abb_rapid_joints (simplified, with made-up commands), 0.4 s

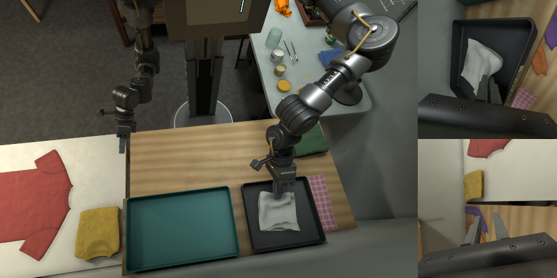R joints -9 3 9 128 35 -74 -138, 438 -417 997, 64 -30 -71, -77 -19 -61, 26. L joints 100 10 -120 82 -48 -26 -112, 721 100 1127, 67 -3 -74, -74 3 -67, 3. Torso joints 915. Base. Camera 783 -166 1831, -37 11 -92, 16 99 5
T_ROB_R: MoveAbsJ [-9.1,2.7,8.5,128.5,34.6,-74.3,-138.3], v10, fine, tool0;
T_ROB_R: g_MoveTo 26.3;
T_ROB_L: MoveAbsJ [99.9,10.1,-120.0,82.0,-48.4,-26.1,-111.7], v10, fine, tool0;
T_ROB_L: g_MoveTo 2.6;
Set_torso [914.7];
Set_base [0.0,0.0,0.0];

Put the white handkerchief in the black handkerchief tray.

T_ROB_R: MoveAbsJ [-9.1,2.7,8.6,128.5,34.6,-74.3,-138.3], v10, fine, tool0;
T_ROB_L: MoveAbsJ [99.5,10.0,-120.2,81.3,-47.9,-26.0,-112.1], v10, fine, tool0;
T_ROB_L: g_MoveTo 8.6;
